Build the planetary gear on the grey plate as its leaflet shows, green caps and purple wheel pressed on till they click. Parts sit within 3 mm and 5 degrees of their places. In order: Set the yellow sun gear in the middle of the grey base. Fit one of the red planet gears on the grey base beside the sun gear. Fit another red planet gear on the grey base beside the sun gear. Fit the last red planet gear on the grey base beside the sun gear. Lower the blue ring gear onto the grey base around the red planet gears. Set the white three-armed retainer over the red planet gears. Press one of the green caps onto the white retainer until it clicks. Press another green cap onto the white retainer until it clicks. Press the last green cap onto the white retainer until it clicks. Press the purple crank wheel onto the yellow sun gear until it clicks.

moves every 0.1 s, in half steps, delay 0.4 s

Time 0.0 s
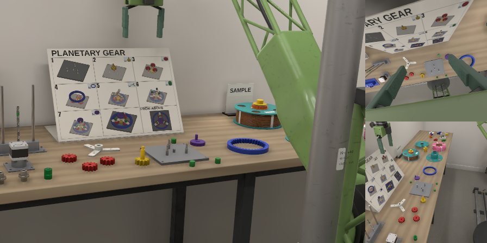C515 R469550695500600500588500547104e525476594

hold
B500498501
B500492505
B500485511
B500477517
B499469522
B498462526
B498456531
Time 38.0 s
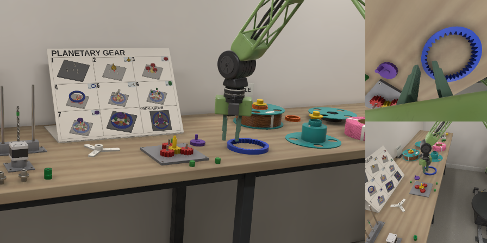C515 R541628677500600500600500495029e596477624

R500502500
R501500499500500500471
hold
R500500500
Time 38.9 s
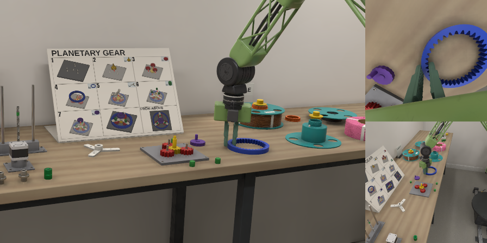C515 R541632677500600500600500495014e594479626

R500476500
R496450499
R481436491
R459440480
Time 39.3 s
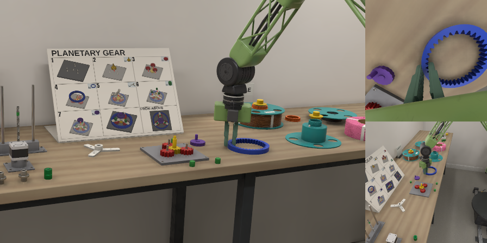C515 R541632677500600500600500495013e594480626

R436458467
R417476461
R411488459
R411486456
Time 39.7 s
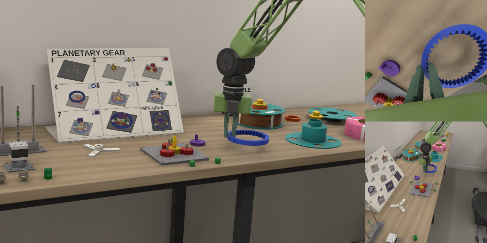C515 R539623676500600500600500495013e596475622

R410486457500500500500
R410488457
R410486457
R410484457
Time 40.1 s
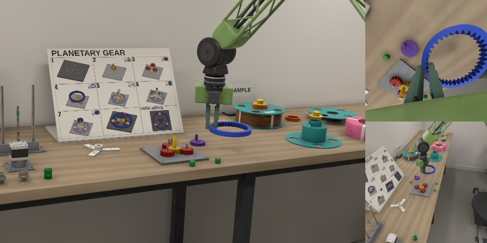C515 R523617668500600500600500495013e590476615

R411488459
R415492460
R436522470
R461556481
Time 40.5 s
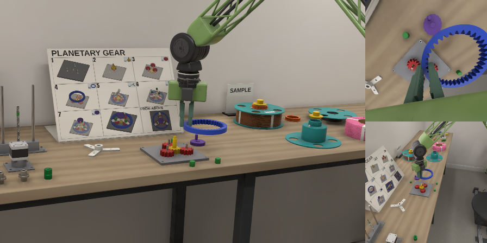C515 R503613659500600500600500495013e579480608

R483564493
R496552496
R500530500
hold
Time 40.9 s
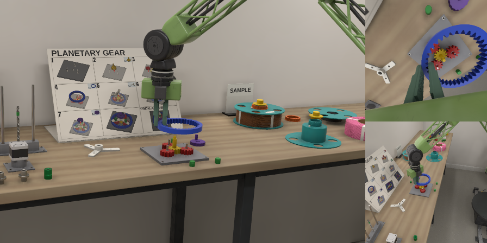C515 R486614650501600500600499495013e569486604

R500502500
R500500500
hold
hold
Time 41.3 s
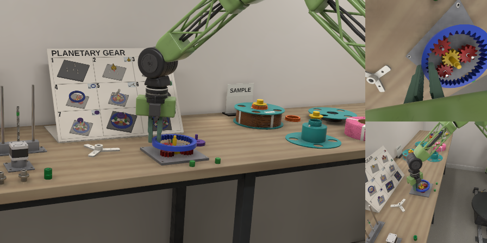C515 R483625649500600500600500495013e564492605

R500502500
R500506500
R500508500
R501510501
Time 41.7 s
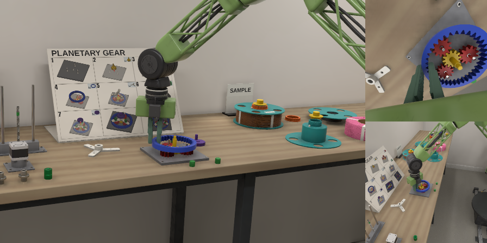C515 R483625649500600500600500495013e564492605

R501512501
R500514500
R500516497
R501516499
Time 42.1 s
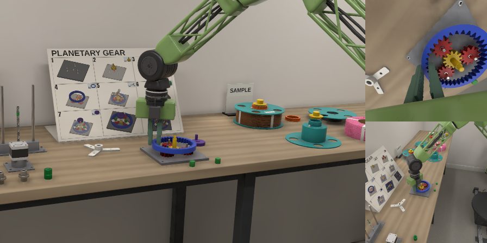C515 R483626649500600500600500495013e564493605

hold
hold
hold
R499502501500500500510
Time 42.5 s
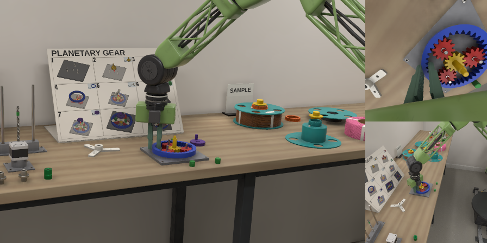C515 R483630649500600500600500495013e563494606

hold
hold
hold
R500486500
R500460500
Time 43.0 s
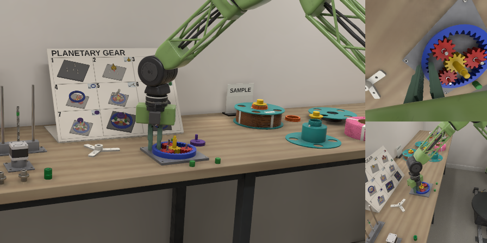C515 R483630649500600500600500495017e563495606

R490432499500498500514
R472416499500492500500
R443432498500486500500
R416466498500480500500
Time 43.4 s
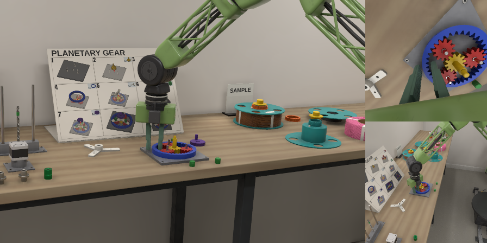C515 R483628649500600500600500495023e563494606

R398496498500476500500
R391508497500474500500
R394516497500474500500
R399532499500474500500
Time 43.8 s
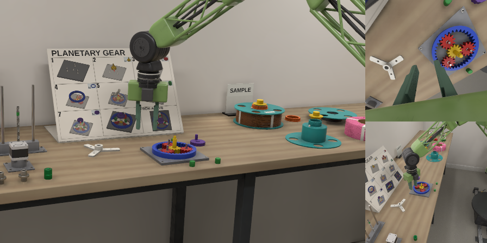C515 R474613649500600500600500503037e564491603

R421546499501480501500
R453554499501490501500
R483544501
R496524502499498501500
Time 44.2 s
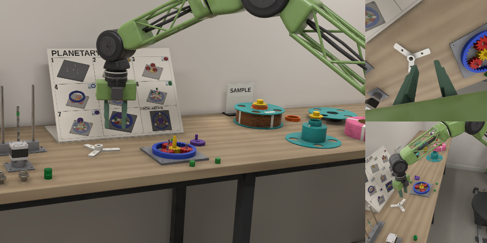C515 R452615648501600500598499522037e551507603

R500506500
hold
hold
hold
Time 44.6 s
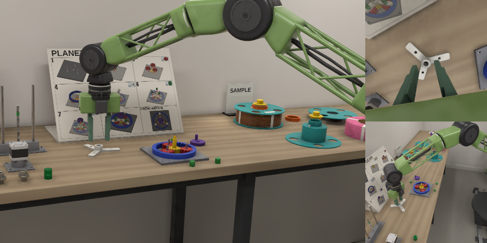C515 R443624648501600500596499529037e542521604

R500512500
R500524500
R500528500
R500522500
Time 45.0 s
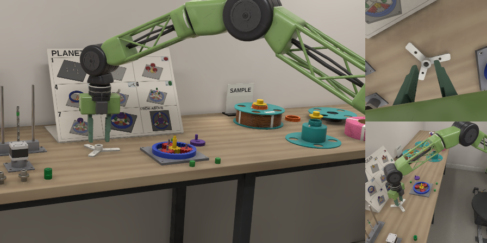C515 R443625648500600500596500529037e542521604

R500514500
R499506499
hold
R500500500500500500463
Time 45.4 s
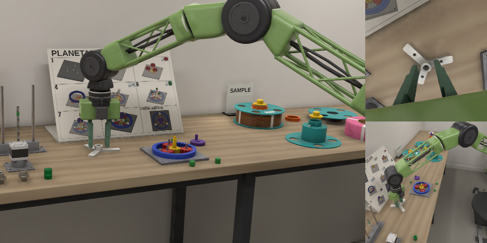C515 R443629648500600500596500529037e541523604

hold
hold
hold
hold
hold
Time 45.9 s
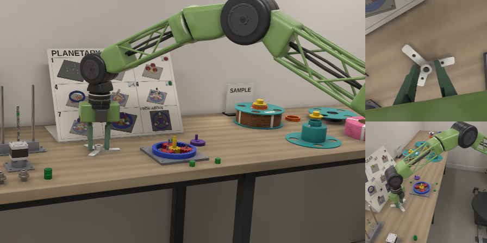C515 R443631648500600500596500529037e541524604

hold
hold
hold
hold
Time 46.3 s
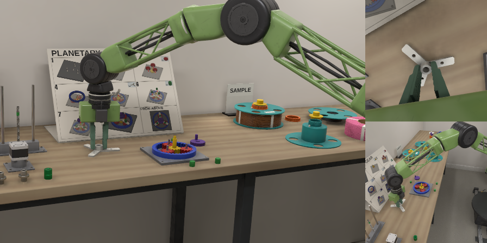C515 R443630648500600500596500529023e541524604

R508480499500502500500
R524458500500504500500
R552452501500510500500
R578462502500514500500
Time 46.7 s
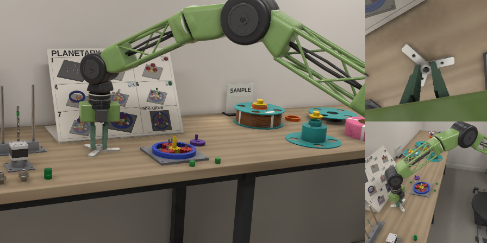C515 R443630648500600500596500529022e541524604

R592464501500516500500
R595464499500516500500
R594468500500516497500
R592466501500518497500
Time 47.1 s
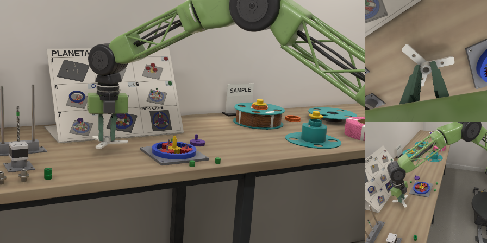C515 R451623648500600500597500524022e545515604

R592466501500518500500
R594468500500516500500
R594474500499516499500
R587486502499516499500
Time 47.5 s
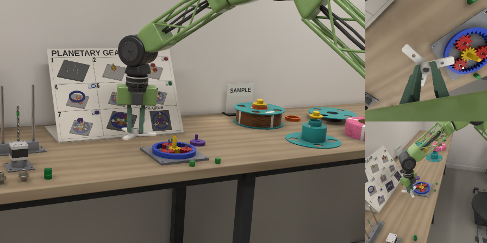C515 R471616648500600500599500512022e559497603

R561510501500510497500
R531532501500504497500
R508530499
R503510500500502500500
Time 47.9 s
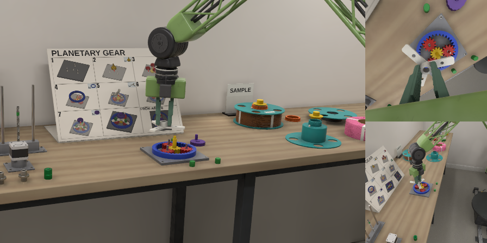C515 R492610648499600500600501499022e573482602

hold
R499502501
hold
hold
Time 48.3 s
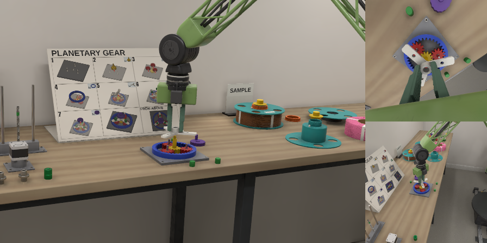C515 R498614649500600500600500496022e576480603

R500504500
R500508500
R500514500
R500518500
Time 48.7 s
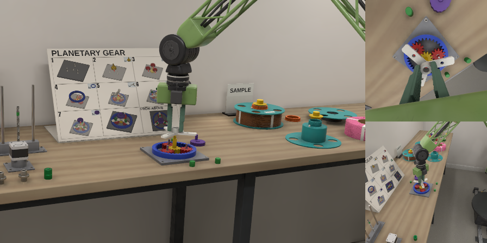C515 R498614649500600500600500495022e576480603

R500522500
R500520500
R500518500
R500516500
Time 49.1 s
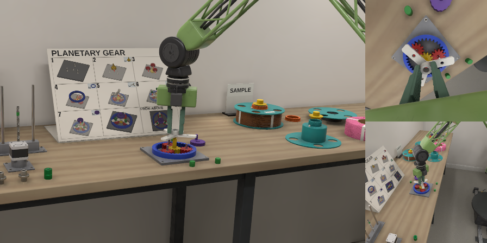C515 R498616649500600500600500495022e576480603

R500516500
R500516500
R500520500
R500516500
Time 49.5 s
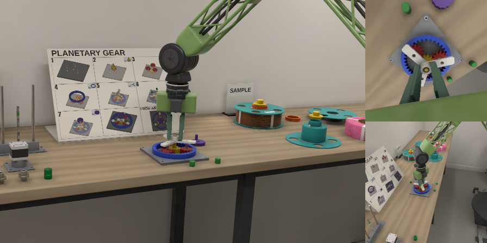C515 R498621649500600500600500495022e574482604

R500508500
R500502500
hold
R500502500
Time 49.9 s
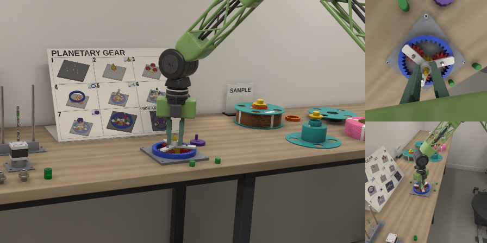C515 R498625649500600500600500495022e573484605

R500502500500498500511
hold
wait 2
R500496500
R500478500
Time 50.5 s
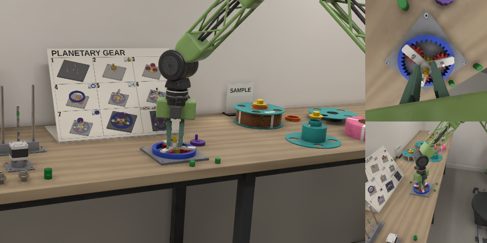C515 R498625649500600500600500496026e572485605

R500454500
R500430500
R502422494500500500497
R517452472500496500500
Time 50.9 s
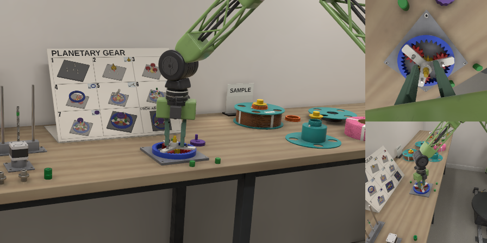C515 R498625649500600500600500496033e572485605

R531494447500492500500
R538524432500490500500
R541536430500488500500
R538544430500488500500
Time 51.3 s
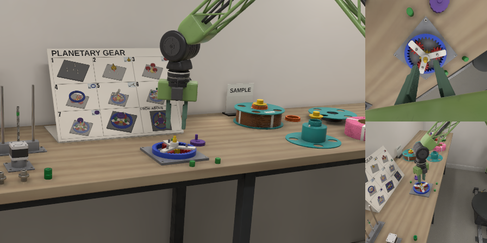C515 R499610647500600500600500496031e578478602

R536546435500490500500
R525546460500494500500
R510544485
R501530499499498499500
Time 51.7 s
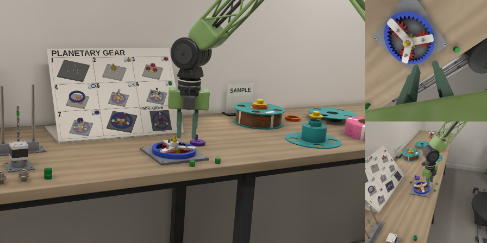C515 R507616633500600500600500504030e581473595

R500510500
R500500500
hold
hold
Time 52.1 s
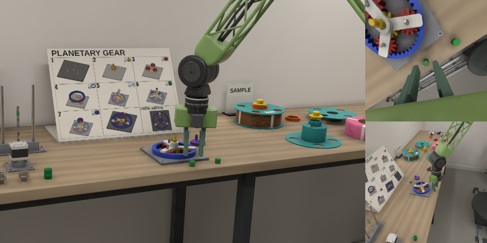C515 R511625626500600500600500508030e579473592

hold
R500512500
R500524500
R500528500
R500524500
R500516500
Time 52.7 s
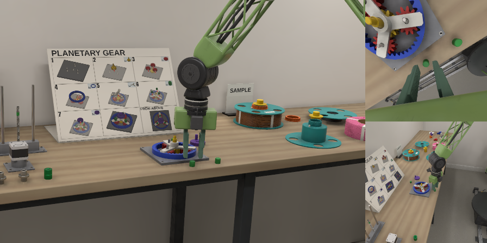C515 R511626626500600500600500509030e578474593

R500508500
R500500500
R500500500500500500470
hold
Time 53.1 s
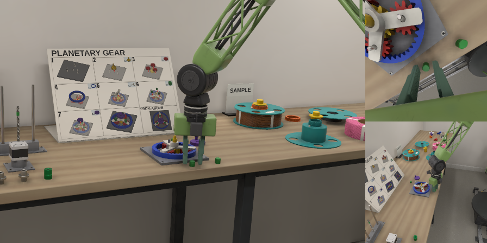C515 R511631626500600500600500509030e575477594

hold
hold
hold
hold
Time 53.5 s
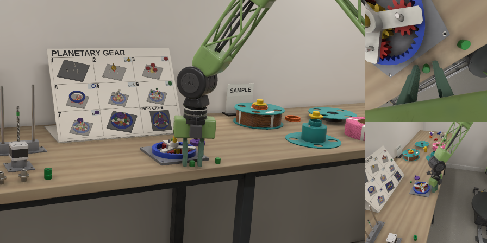C515 R511632626500600500600500509028e575477594

hold
hold
R500476500
R495452503
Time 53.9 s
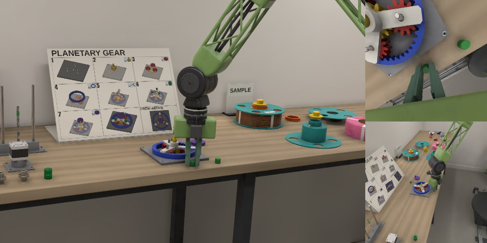C515 R511632626500600500600500509015e575477594

R474446523
R449460543
R434470556
R431478557
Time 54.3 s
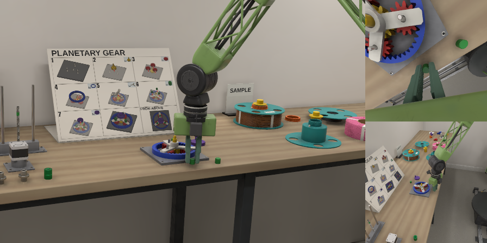C515 R511628626500600500600500509015e576476594

R445498547
R465508530
R484510515
hold
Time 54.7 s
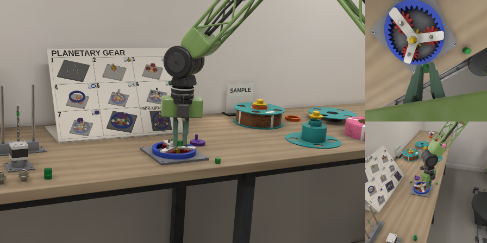C515 R500620635500600500600500509015e576477596

R500502500
hold
hold
R500504500
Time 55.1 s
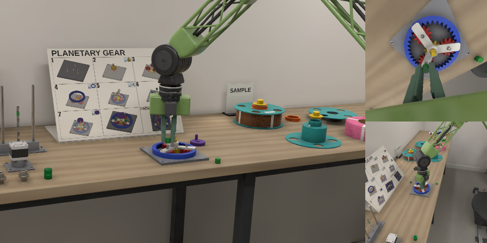C515 R493621641500600500600500509015e571483600

R500506500
R500508500
R500508500
R500510500
R500512500
